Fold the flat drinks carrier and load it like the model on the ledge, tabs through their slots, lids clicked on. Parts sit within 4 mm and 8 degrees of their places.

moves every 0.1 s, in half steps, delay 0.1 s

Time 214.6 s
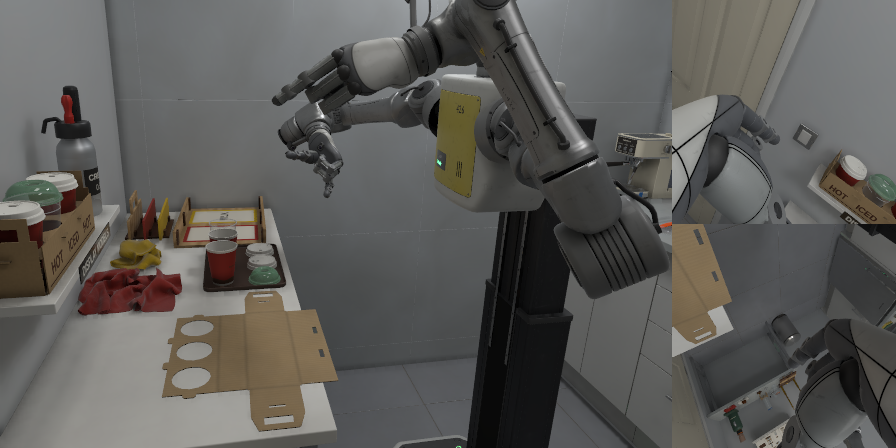C518 R487562545457510410579552469074t509490633i517612634m506547580r489544571e503546680 L491510439426552543552502586074t509510633i516388634m506453580r489457572e585550401

R440462482425568378500
R417486512429568378500
R407520535435568379500
R408560553443568381500
R420592566449566384500e590612471
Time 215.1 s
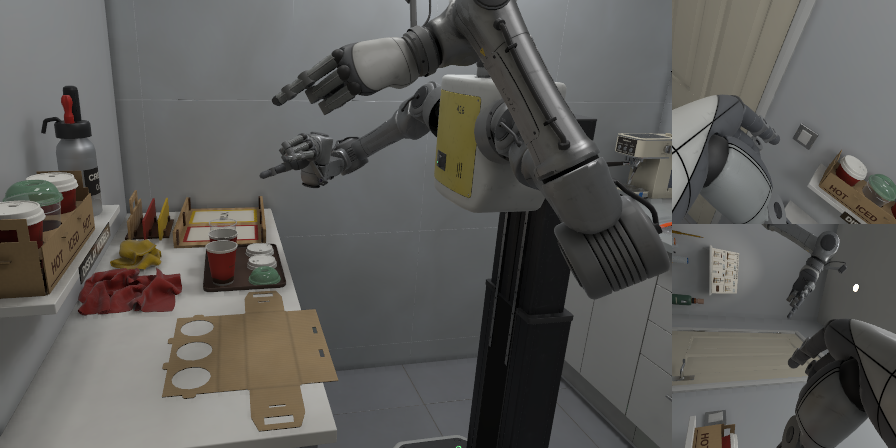C518 R467561546429531437536439429074t509490633i517612634m506547580r489544571e516577676 L491510439426552543552502586074t509510633i516388634m506453580r489457572e585550401

R441616571456564391500e594604469
R466630569464558399500e592588469
R487632563471552410500
R505626556477546421500
R518612548483538432500
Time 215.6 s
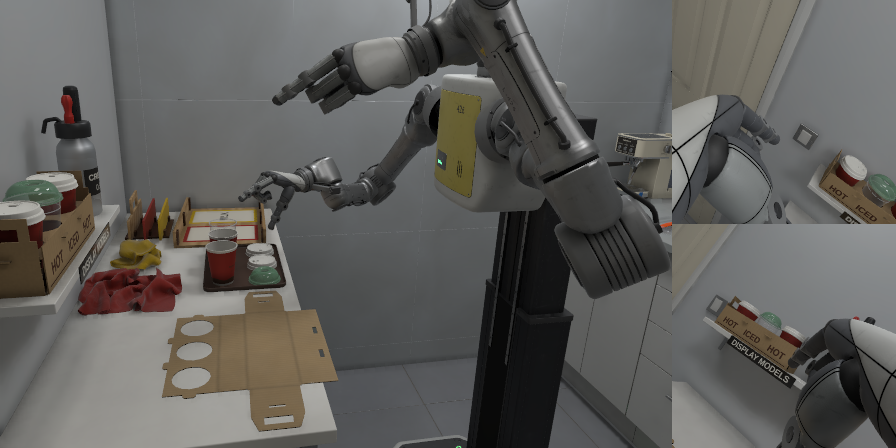C518 R457594563450572452439431461074t509490633i517612634m506547580r489544571e538599670 L491510439426552543552502586074t509510633i516388634m506453580r489457572e585550401

R524590537489530445500e550532482
R524568526493524458500
R517544517496516473500
R510520510498508488500
hold
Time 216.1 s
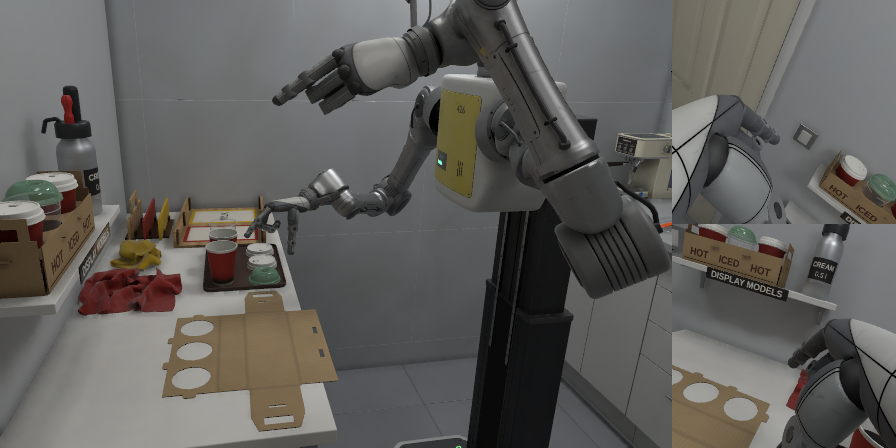C518 R463613570471583453411459482074t509490633i517612634m506547580r489544571e551607666 L491510439426552543552502586074t509510633i516388634m506453580r489457572e585550401

hold
hold
R502498502500500500500
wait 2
L501498506502500500500
L499504518508504501500e498504502
L494510535520510501500e500508502
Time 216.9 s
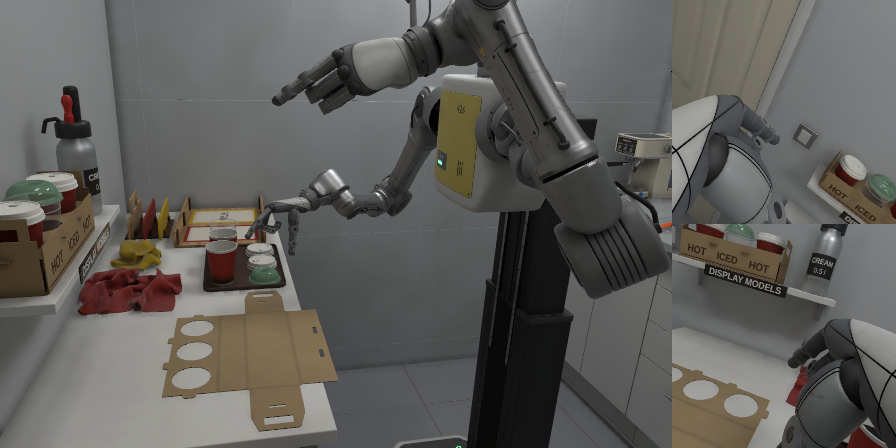C518 R463613570471583453410459483074t509490633i517612634m506547580r489544571e551607666 L491510439426552543551502586074t509510633i516388634m506453580r489457572e585550401

L491516555534516502500e504514503
L487520575551520500500e501520504
L491522592567524497500e501526506
R502500502 L496520605585526492500e501532508
L502516608602526485500e502538511
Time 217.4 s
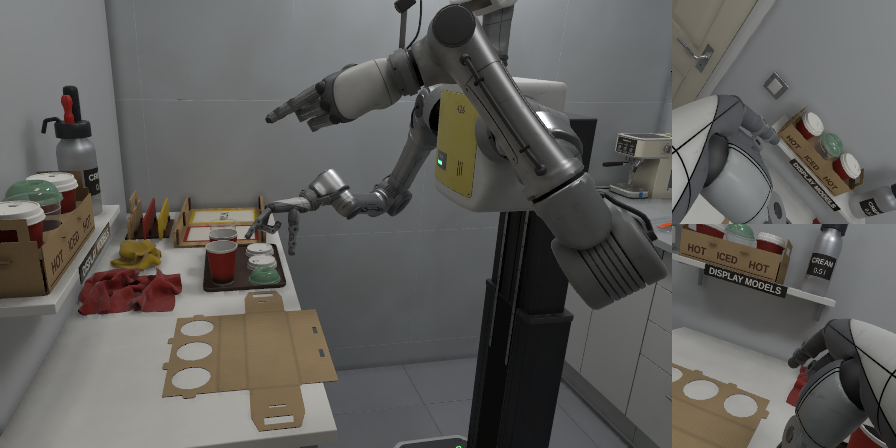C518 R463613570471583453410459483074t509490633i517612634m506547580r489544571e551607666 L488515458436526572564467569074t509510633i516388634m506453580r489457572e585553402

L507508603618524473500e506542511
L509498589634522462500e508546515
L505490566649520448500e511550518
L494492537657516433500e513556518
L479504507664512420500e512556522
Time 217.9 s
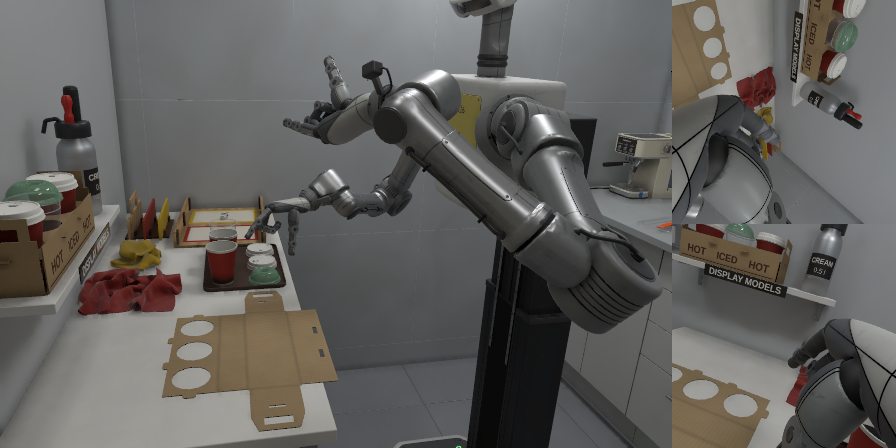C518 R463614570471583453410459483074t509490633i517612634m506547580r489544571e551607666 L489513480447460574552415491074t509510633i516388634m506453580r489457572e587563405

L463526481668510409500e516556525
L448556461669506401500e518556527
L437592451666502396500e520556528
L437630451662498396500
L446662458653492396500
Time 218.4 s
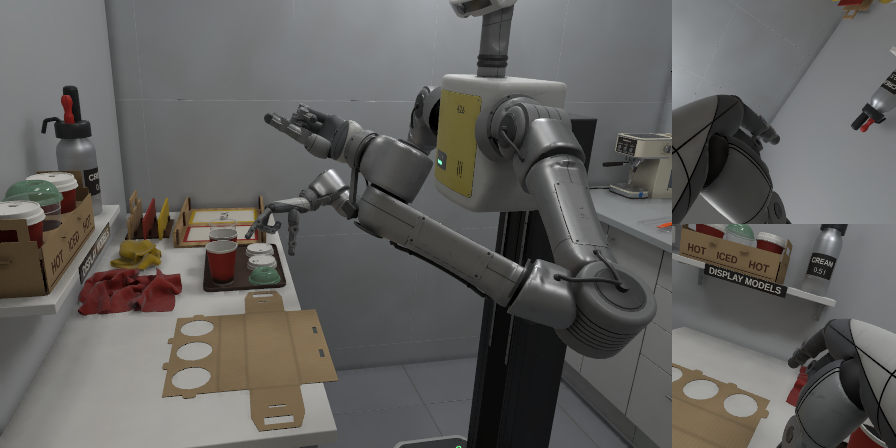C518 R463614570471583453410459483074t509490633i517612634m506547580r489544571e551607666 L474527469404474497500509400074t509510633i516388634m506453580r489457572e592576411

L460688471645484397500
L480700484632480401500
L502700500617476408500e522532524
L520688514601472416500e519524519
L531668521584472423500e515520517
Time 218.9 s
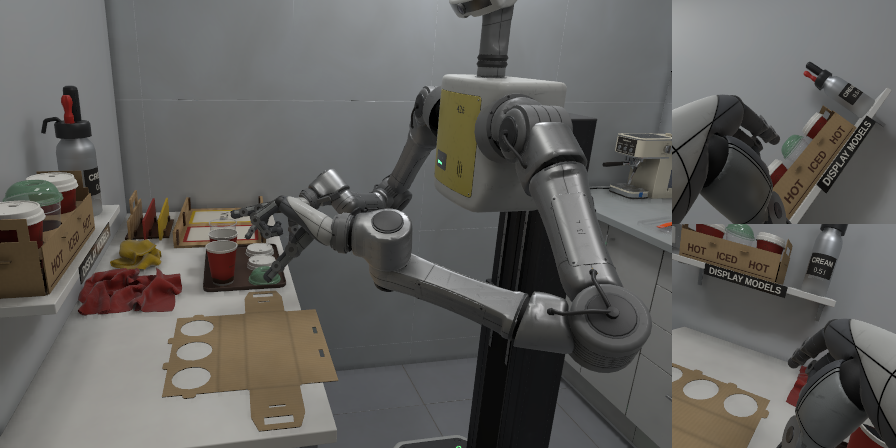C518 R463614570471583453410459483074t509490633i517612634m506547580r489544571e551607666 L468580465422562507558576470074t509510633i516388634m506453580r489457572e598587418

L538642527566474434500e512516514
L538610525549478449500e509510510
L531576519533484463500
L520544514518492477500
hold
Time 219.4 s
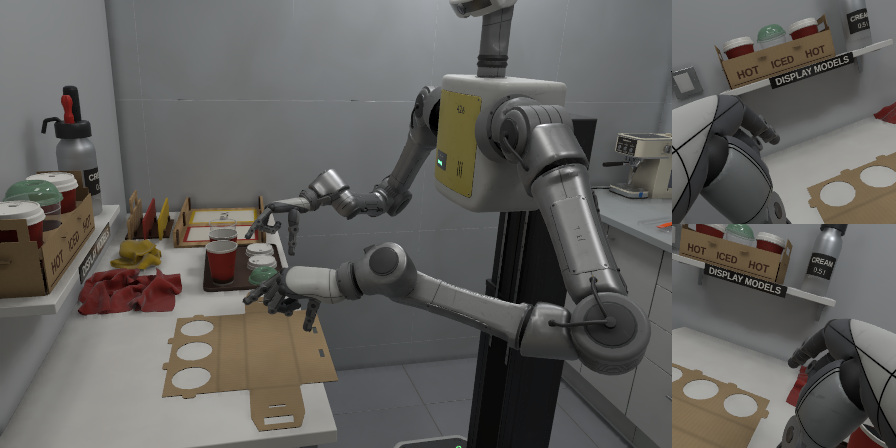C518 R463614570471583453410459483074t509490633i517612634m506547580r489544571e551607666 L478611471454583532589543516074t509510633i516388634m506453580r489457572e602591422

L504502503500498498500
hold
L502498500500500500500
L502496500
hold
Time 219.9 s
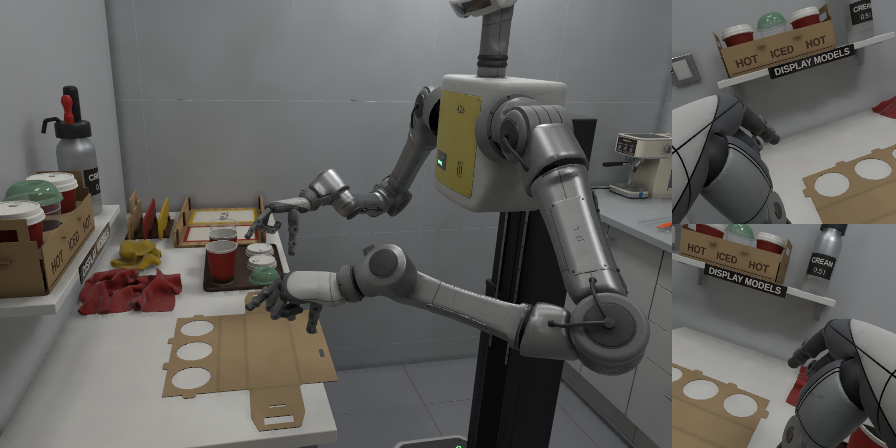C518 R463614570471583453410459483074t509490633i517612634m506547580r489544571e551607666 L478613472456583533590541517074t509510633i516388634m506453580r489457572e602591422

hold
R479514492t501505501i500491502 L478514500t501495501i500507501
R456530486t501509501i499487502 L453530500t501491501i500511501
R441542480t502511500i500486501 L437542500t502489501i500512501
R439544479t502510500i500488500 L435544499t502490500i500511500
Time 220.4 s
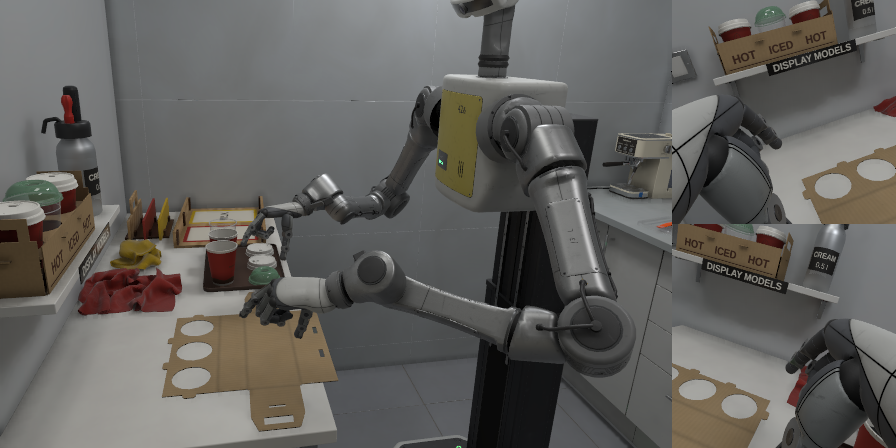C518 R458617568471583453410459483065t509495634i516604636m506547580r489544571e549608663 L474616472456583533590541517065t509505634i516395635m506453580r489457572e598593423

R441544480t502509500i500490500 L435542499t502491500i500505500
R443540480t502510500i500490500 L439540500t500498500i500504500
R443542480t502511500i500496500 L439542500t501497500
R444544482t501504500i500496500 L441542498t500495500i500507500m500500499r500500499
R452548484t501504500e472506463 L449548500t500501500i500501500m500501500
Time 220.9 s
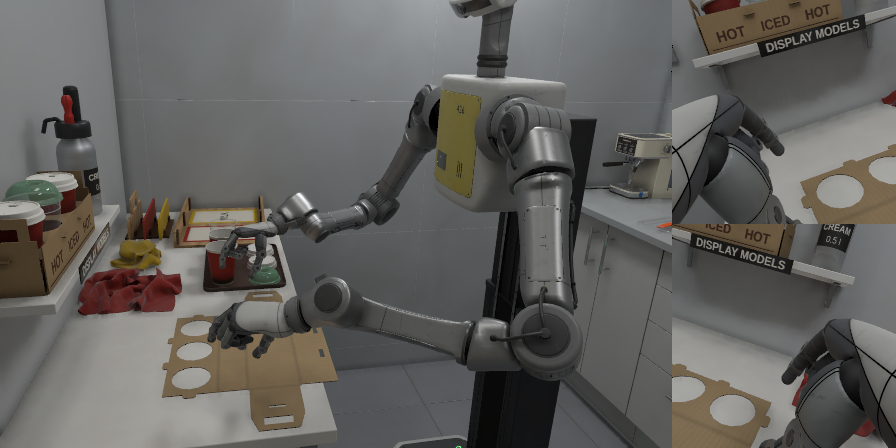C518 R440630562472583453410459482039t512513634i516588636m506547580r489544571e540611653 L454629471456583533590540517049t511494634i516406636m506453580r489457572e584600430

R464552486i500497500 L461552502t500499500i500499500
R480552488t501514499i501486498m500500497r500500498 L475550504m500500501
R489544494t500500501i500499500m500499500r501500500 L487542504r500500501
R496524497t500501500i500499500 L497526504
R500508500t499495500i499507500m500500501r500500501
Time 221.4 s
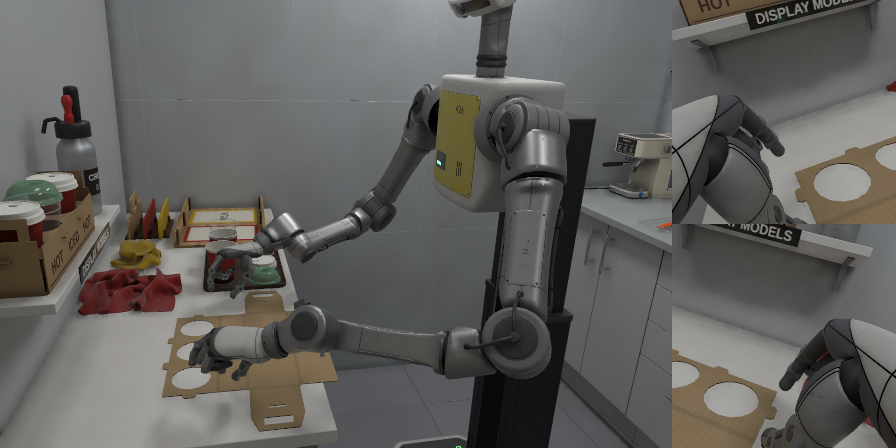C518 R432643559471583453410459483029t513519634i517580635m507547579r489544571e537613645 L446642472456584533590540517046t512492634i516406636m506453581r489457571e576605437

Ri500504500
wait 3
L502496500
R504496503
L502496500
hold
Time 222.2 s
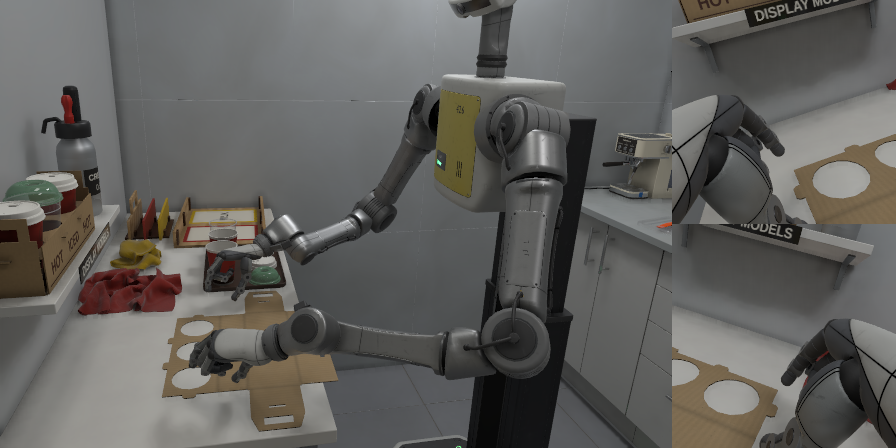C518 R432643559471583453410459483034t513516634i517586635m506547580r489544571e537614644 L446642472456583533590541517046t512492634i516406636m506453581r489457572e576606439

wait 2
Lr500507499
hold
Lr500506500
Lr500502501
hold
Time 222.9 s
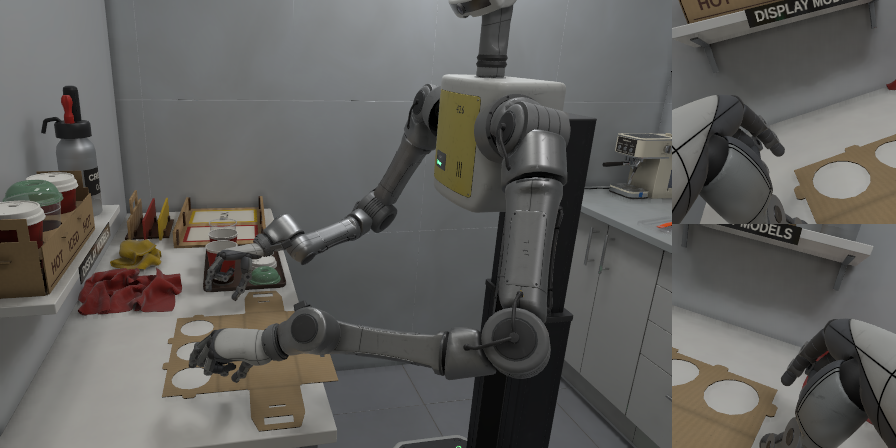C518 R433643559471583453410459483034t513516634i517586635m506547580r489544571e537614644 L446642472456583533590541517046t512492634i516406636m506453581r489463571e576606438

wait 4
Rr500493499
hold
Rr500494500
Rr500497502
hold
hold
hold
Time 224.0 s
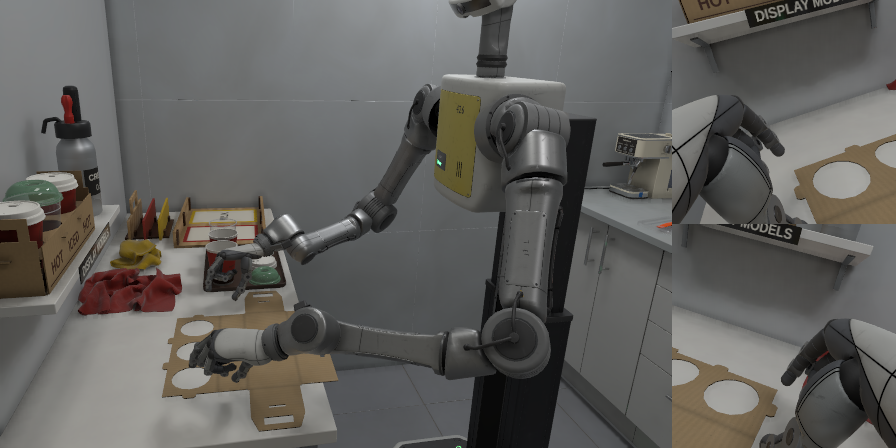C518 R433643559471583453410459483035t513516634i517586635m506547580r489535572e537614644 L446642472456583533590541517046t512492634i516406636m506453581r489464572e576606438

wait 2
R504518501 L504518503
R506536501 L505536507
R506542501 L507542507
R508534501 L507534505
R514520500 L513520506
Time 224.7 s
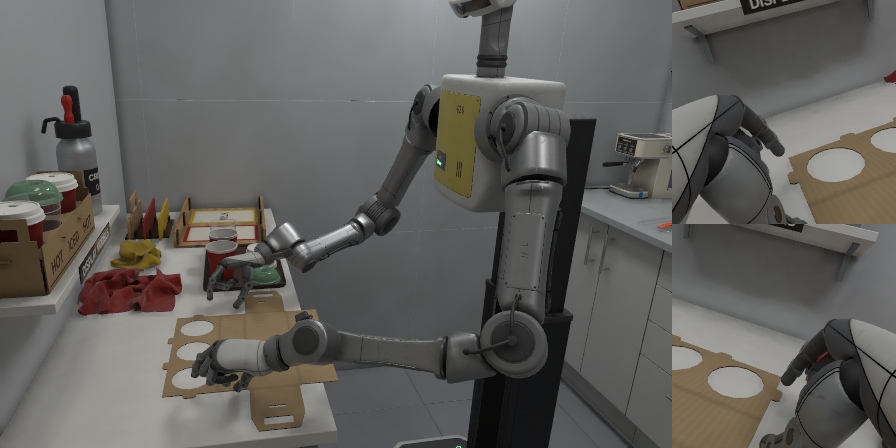C518 R433650559471583453410459483035t513516634i517586635m506547580r489535573e540616642 L447649472456583533590541517046t512492634i516406636m506453581r489464572e577608442

R520506499 L519506509
R523502498 L521502510t500502500
R525502498 L523502508e516502501
R533502495 L534502504e527500494
R544502491 L545500497
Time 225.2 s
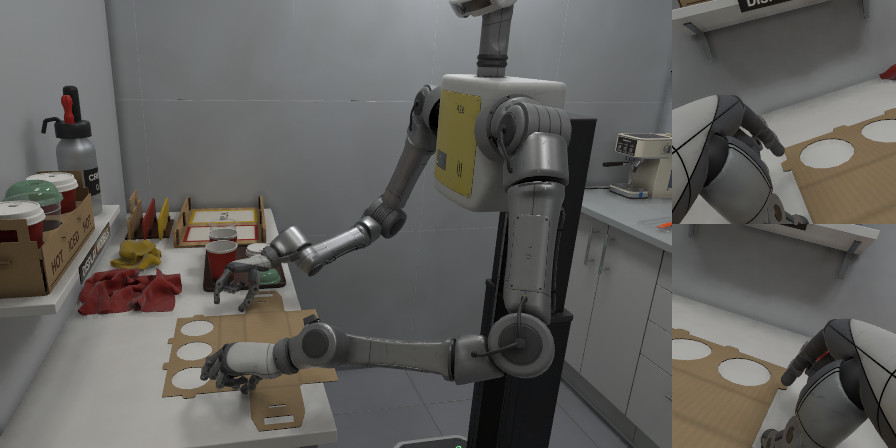C518 R438651559471583453410459483031t514520634i517586635m506547580r489535573e544617641 L452650474456583533590541517043t512488634i516406636m506453581r489464572e581610444

R555502487 L558500492
R563500484 L565500489
R568500483e549512496 L569500487
R566500483 L567500489
R555502487 L558500492
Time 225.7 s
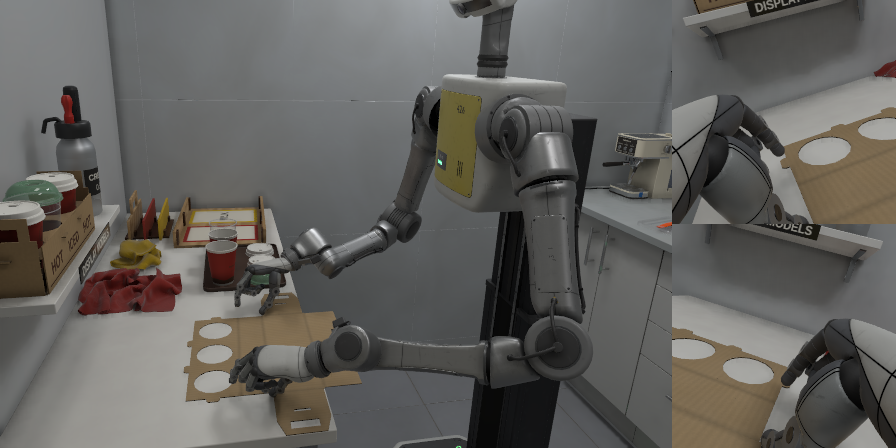C518 R453651555471584453410459483031t514520634i517586635m506547580r489535573e556620640 L467650471456584533590541517043t512489634i516406636m506453581r489464572e595609441

R542502491 L546500494
R525502494 L527502496
hold
hold
hold
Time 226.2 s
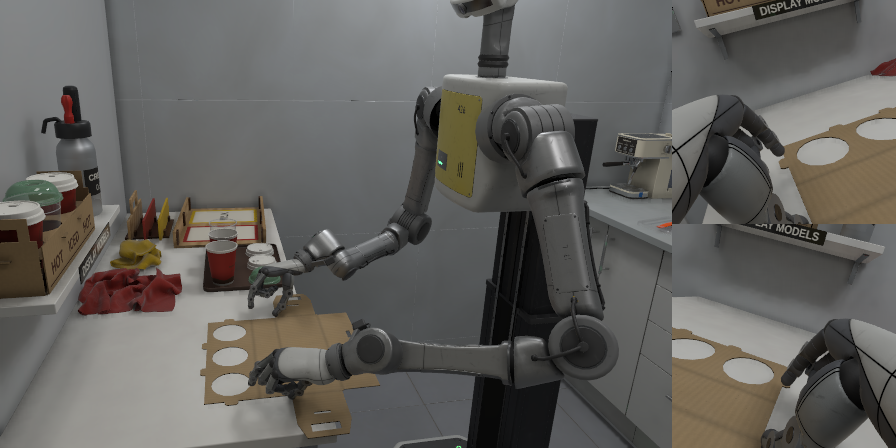C518 R460651553471583453410459483031t514519634i517586635m506547580r489535573e563622639 L474650470456583533590541517043t512489634i516406636m506453581r489464572e604608440

R500482500 L500468502
R500464500500500498500 L502438511
R504456501497496493500 L521434542496500501500
R513464504496490485500 L546458575489502502500
R523478508495488481500 L559476595488502502500e541526547
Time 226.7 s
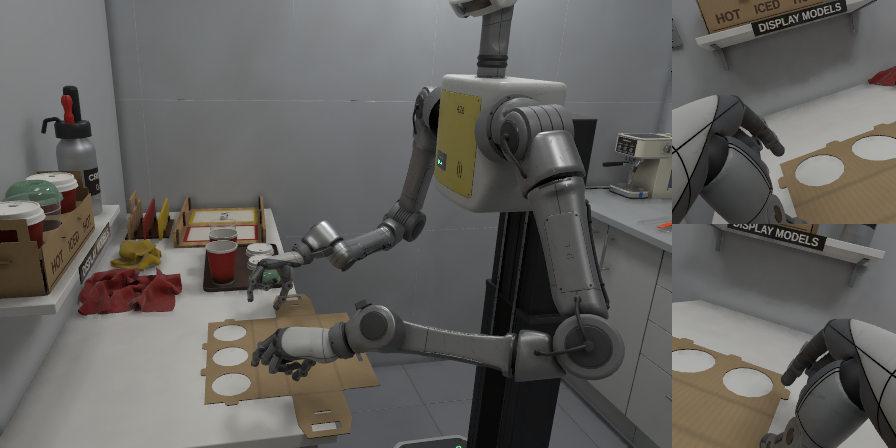C518 R460646553474584452410461482034t513516634i517586635m506547580r489535573e560621642 L476641473456584532590541517046t512492634i516406636m506453581r489464572e605606438

R529494511496486477500 L562486602488502502500e541528558
R529502509496486477500 L564494602488504502500
R527504507494486477500 L564496600489504502500
R528504505494486475500 L565496598489502502500
R525502506496486475500 L565494598488502502500
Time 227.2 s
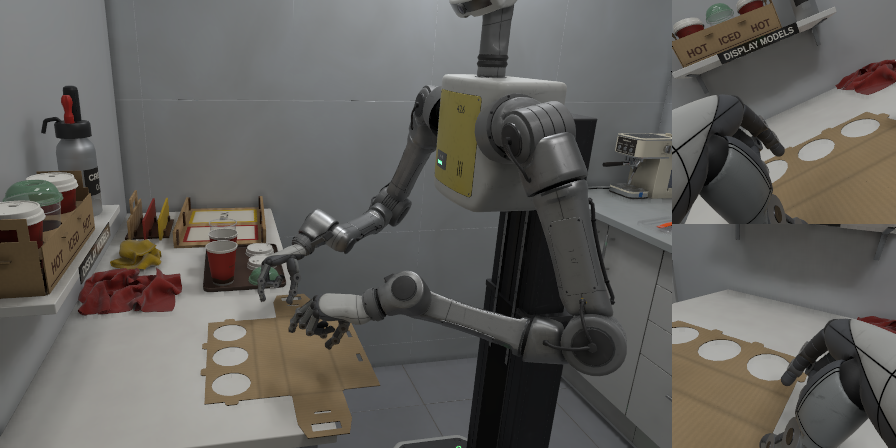C518 R468645555498584446406480472034t513516634i517586635m506547580r489535573e550613656 L493638501455586522589544510046t512492634i516406636m506453581r489464572e617614454

R527504507496488477500 L564494600488504502500e545516581
R527504507496488477500 L562498602489504504500e548510585
R528504505494486477500 L558506603489500506500e555504605
R526506504494486477500 L551516604488498510500e559496620
R526516504495486479500 L541530604487494516500e545492603
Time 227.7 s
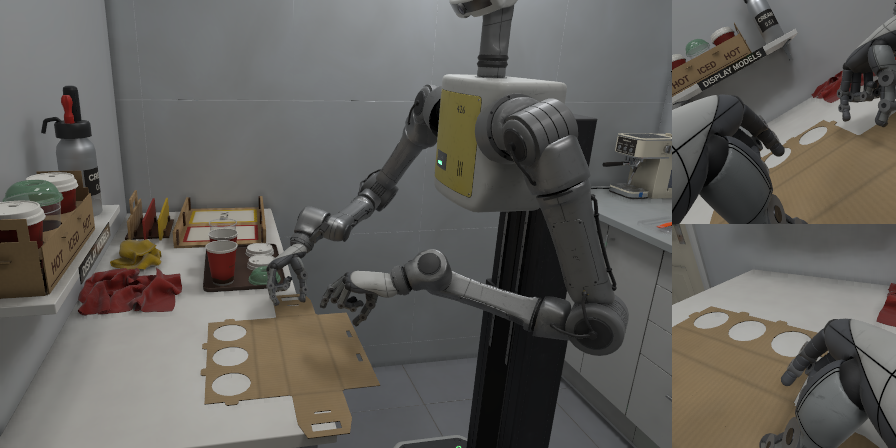C518 R476646556522580444408499461034t513516634i517586635m506547580r489535573e540603666 L509638527451586512587549504046t512492634i516406636m506453581r489464572e631617479

R522528504497488481500 L533542605486492520500e512498561
R512538502498494488500 L523552605486492524500e479510531
R504542499 L508560595488494524500
R504536499 L481564564492496521500
R502522498 L454556531498500514500
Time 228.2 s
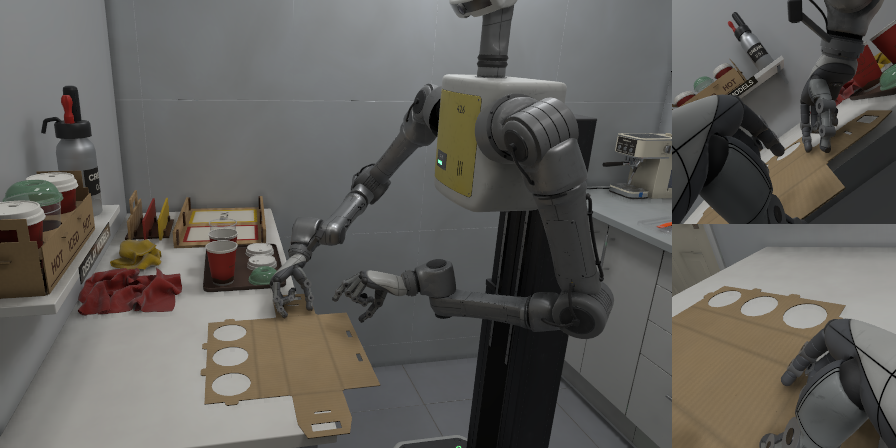C518 R480654557535575443411507455034t513516634i517585635m506547580r489535573e534598669 L514650553435576498576565503046t512492634i516406636m506453581r489464572e632618497

R504520499 L448510505
L456456495502500498500
L461424489502500490500
R508518499 L457416489501500484500e501496557
L440424486501500482500e453510528
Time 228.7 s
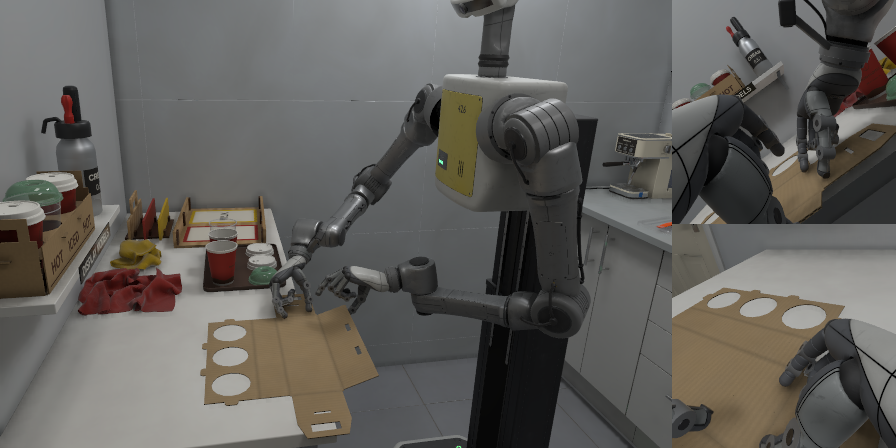C518 R479654557534575443411506455034t513515634i519584635m506547580r489535573e534599668 L502645555435576498576565503051t511497634i516406636m506453581r489464572e623621502

L424442483501500482500e402524490
L414468481500500488500e375526457
L414490481499500494500e370518441
L428508482e402508457
L450516485e444502480
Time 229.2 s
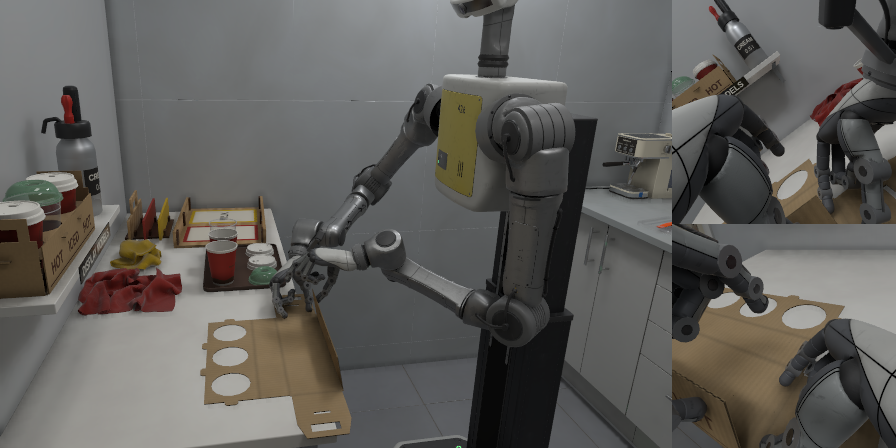C518 R479654557534575443411506456034t513515634i519583635m506547580r489535573e534599668 L483635551444583498583556503051t511497634i516406636m506453581r489464572e599626498

L491504494
L534484506
L569476512
L583476514
L577476513500500502500e557494498
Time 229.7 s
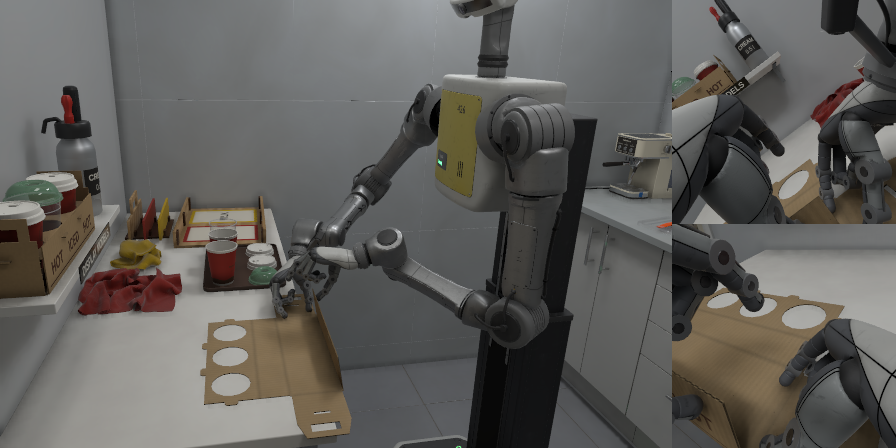C518 R479654557534575443411506456034t513515634i519583635m506547580r489535573e534599668 L488634552444583498583556503048t511494634i516406636m506453581r489464572e599626497

L559478510499500504500e543494497
L534486504
L512494500
hold
hold
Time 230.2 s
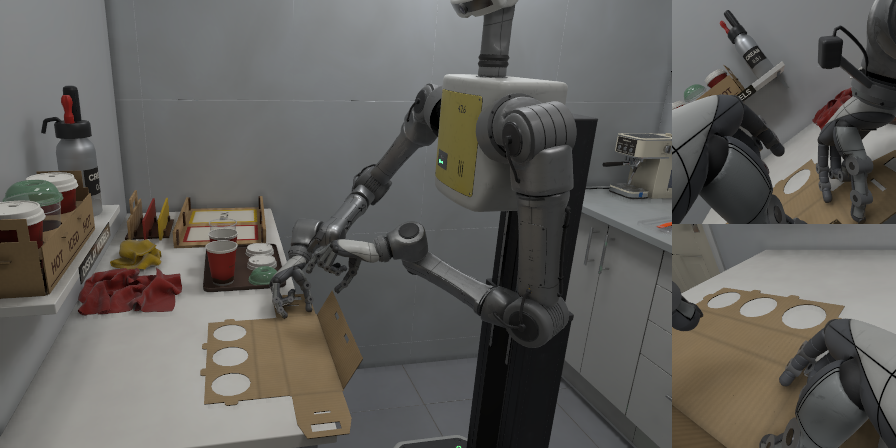C518 R479654557534575443411506455034t513515634i519584635m506547580r489535573e534599668 L498630554443582497582557503047t512492634i516406636m506453581r489464572e608625497

hold
hold
hold
L501502496
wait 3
L492484476505508493500
L484470453509516485500e474502451
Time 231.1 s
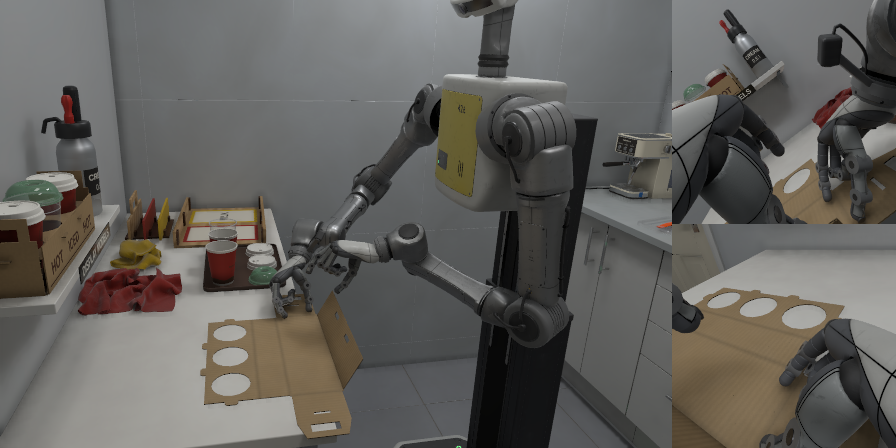C518 R479654557534575443411506456034t513515634i519584635m506547580r489535573e534599668 L498630553443582497582557503047t512492634i516406636m506453581r489464572e608625497

L473460434512520480500e434502412
L461460429512520476500e408496399
L444470434513514470500e395492423
L432484444514506466500e394488456
L423496452512498464500e394486478
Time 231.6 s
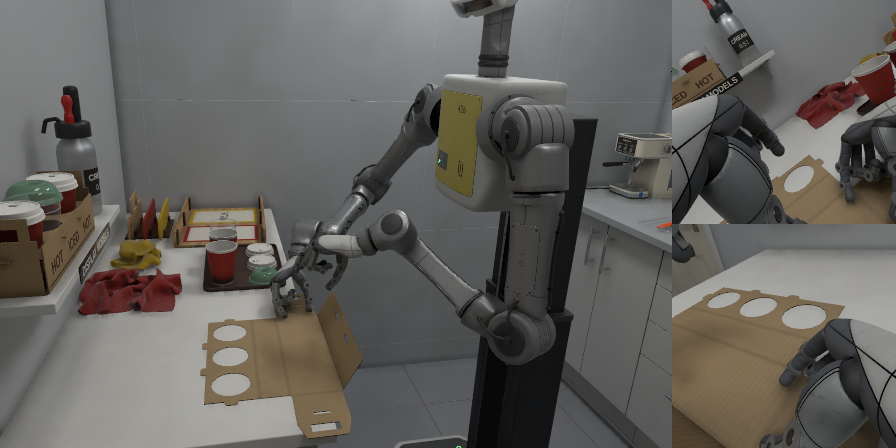C518 R479654557534575443411506456034t513515634i519583635m506547580r489535573e534599668 L489623539460591514591541495047t512492634i516406636m506453581r489464572e591624477

L418502456512494464500e394482490
L418506458510492463500e397478495
L418508458510492463500e399472495
L416508455510492465500
L416510457512492466500
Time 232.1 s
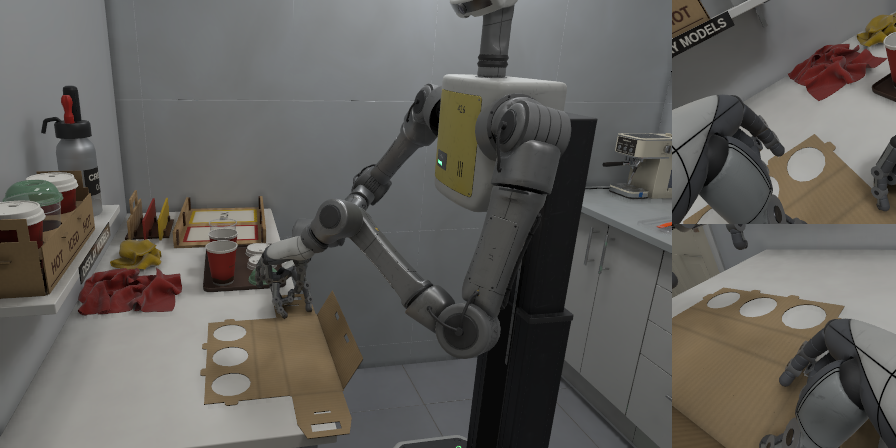C518 R479654557534575443411506456034t513515634i519583635m506547580r489535573e535599668 L469624528491597523600509502047t512492634i516406636m506453581r489464572e564619474

R508516499504498503500 L413514465512492464500
R510514500503498507500 L413520477510492463500e397446495
R510512500500500510500 L410522481510492465500e397434487
R510508502498500514500 L409524476510490465500e399428499
R510506502497500516500 L412528479512490464500e400422514
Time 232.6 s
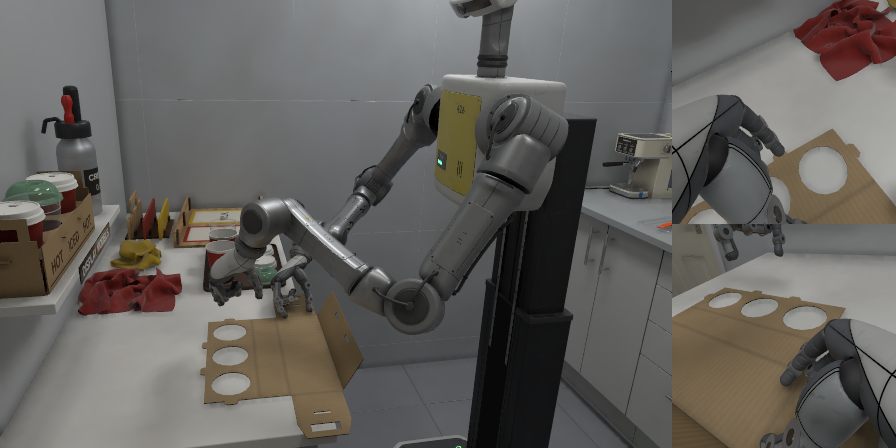C518 R480654557531576443411503455034t513516634i518584635m506547580r489535573e537600668 L447628520522592534596475507047t512492634i516406636m506453581r489464572e538606473

R508504499497500518500 L420534482512490464500e402414516
R508504499497500516500 L443550488510490465500e419422525
R506502499498500514500 L471566493507488469500
R506502499498502512500 L492566497506490475500
R506502499496502510500 L502554500505492483500
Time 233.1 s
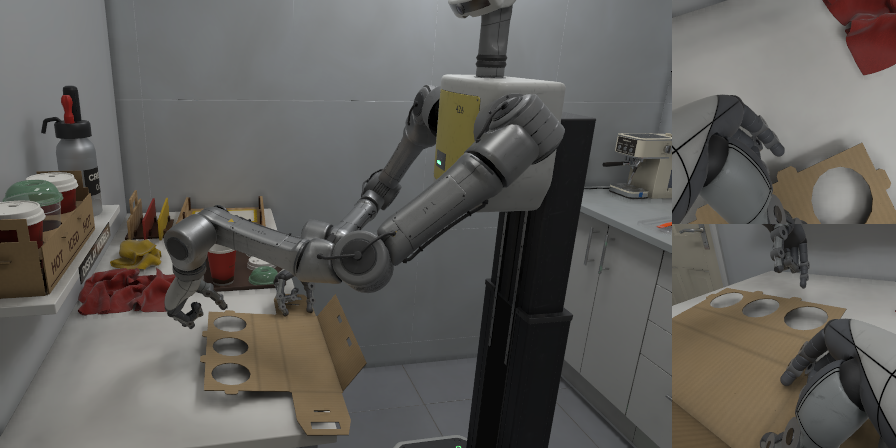C518 R481654557522578441411490455033t513517634i517585635m506547580r489535573e544603668 L431639518547575546581443510047t512492634i516406636m506453581r489464572e515586479

L506530499501496492500
R502502498500500502500
L505502497
hold
hold
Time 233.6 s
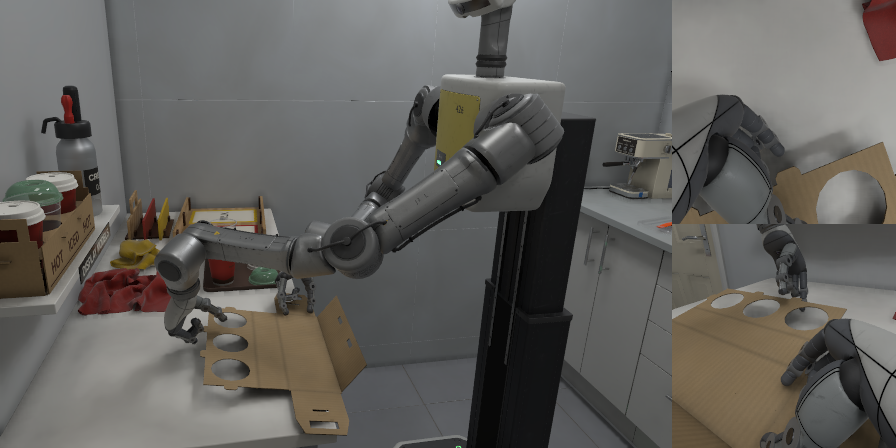C518 R481653557519578440412487455033t513517634i517585635m506547580r489535573e546604668 L431646518552570549576436511047t512492634i516406636m506453581r489464572e512583483

L502498498
hold
L502496498
hold
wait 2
L528504503
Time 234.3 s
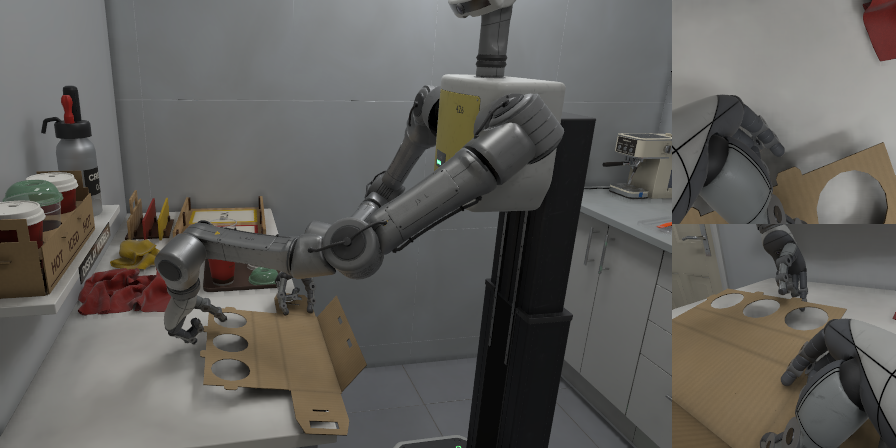C518 R481653557519578440412487455033t513517634i517585635m506547580r489535573e546604668 L431646518552570549576436512047t512492634i516406636m506453581r489464572e512583483

L549506508
R502504498502500498500 L542504505
R500506498503500492500 L518498501
R498508498504500490500 L504496501
R498510500504500490500 L502494500
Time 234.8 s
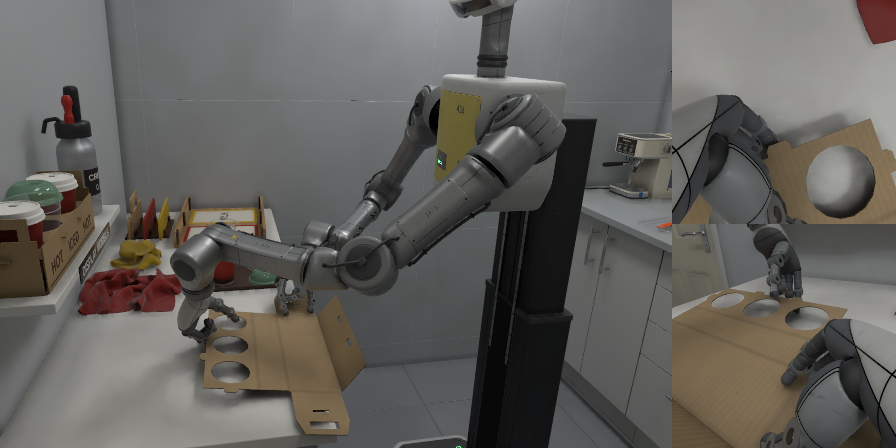C518 R481654557521578441411489455034t513517634i517586635m506547580r489535573e545603668 L438647519551570549576436512047t512492634i516406636m506453581r489464572e519591480

R498510500504500490500 L504492501
R500512500504500490500 L504494499
R500514500504500490500 L504494499
R500514500504500490500 L504492499
R500516500504500490500
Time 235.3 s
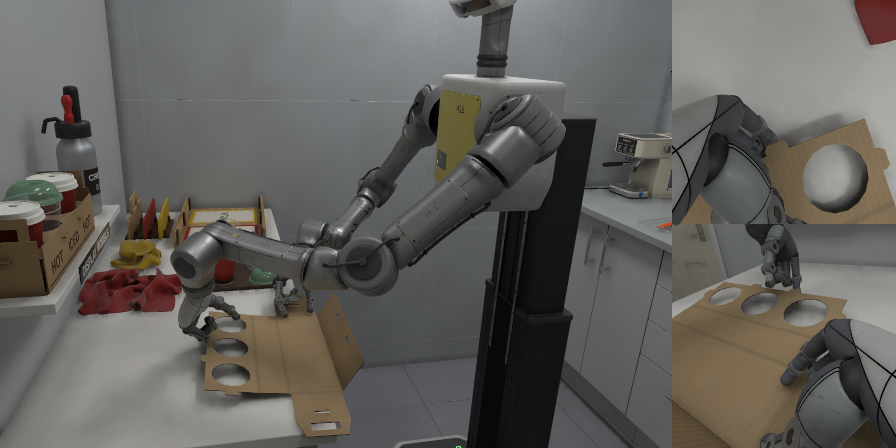C518 R480654557529576442411499455034t513516634i517585635m506547580r489535573e539601668 L438645519552570549576436512047t512492634i516405635m506453581r489464572e519591479

R500518500504500490500 L502494498
R500518500506500491500e476492496 L504494499
R502518500505500493500e480494497 L504488499
R504518501503500494500 L512470500e505500483
L522450502e506496463
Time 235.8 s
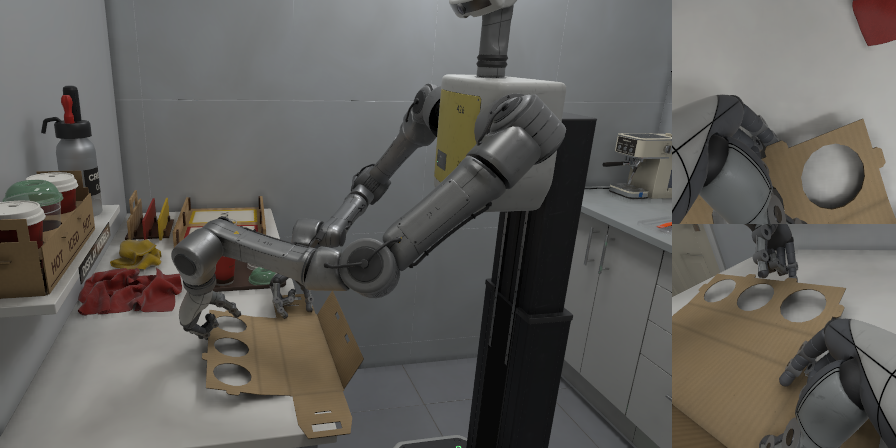C518 R480654556534575443411506455034t513515634i519583635m506547580r489535573e534598668 L439643519552570549576436512047t512492634i516405635m506453581r489464572e520591479

L530438503e511498461
L534436504502500498500e511504471
L539436507e514508480
R506518501504500499500 L543440509500500498500
L549444510498502500500
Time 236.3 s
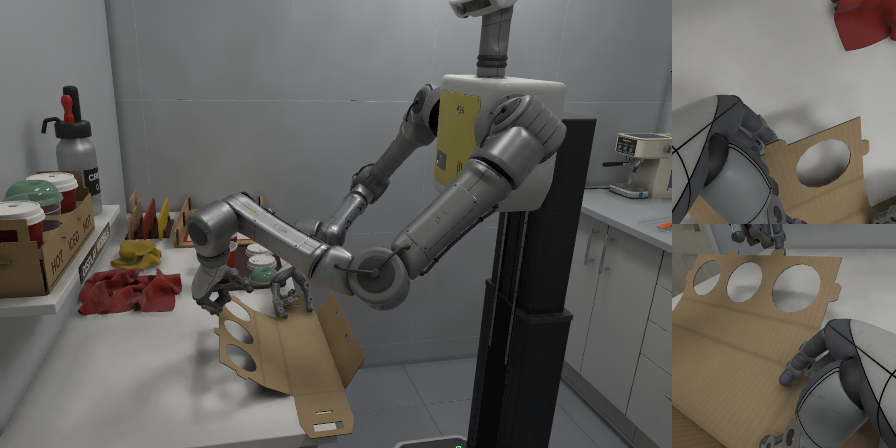C518 R480654556534575443411506455034t513515634i519583635m506547580r489535573e534598669 L447627521551570549576436512048t512492634i516404635m506453581r489464572e523593470

L553450511498502502500
L557456514497504506500e520504467
L560462518494506509500e517490446
L565472521494506511500e517484438
L567480524494506513500e516484442
